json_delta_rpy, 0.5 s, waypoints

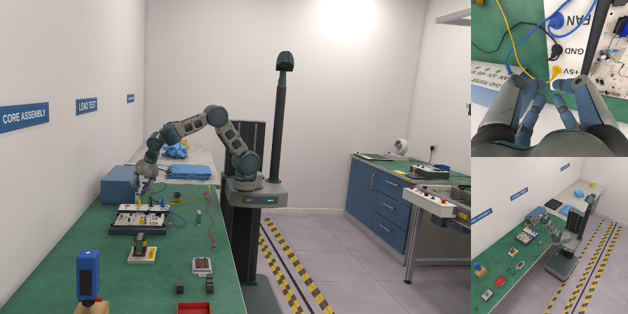R 193 -535 136, -32 -28 -91, 69 -72 -2, 24, tips 0 -21 158, 21 0 158, 0 21 158, -22 0 158. Base. Camera 1808 -324 607, -97 14 -18, 13 99 6

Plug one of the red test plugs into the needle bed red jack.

{"arm": {"position": {"x": 138.8, "y": 139.3, "z": -9.7}, "rotation": {"roll": 3.9, "pitch": -7.5, "yaw": -18.0}, "thumb": {"thumb_x": 0.0, "thumb_y": 0.2, "thumb_z": -0.1}, "index": {"index_x": 0.5, "index_y": 0.0, "index_z": -0.5}, "middle": {"middle_x": 0.0, "middle_y": 0.5, "middle_z": -0.1}, "ring": {"ring_x": -0.1, "ring_y": 0.0, "ring_z": 0.5}}}
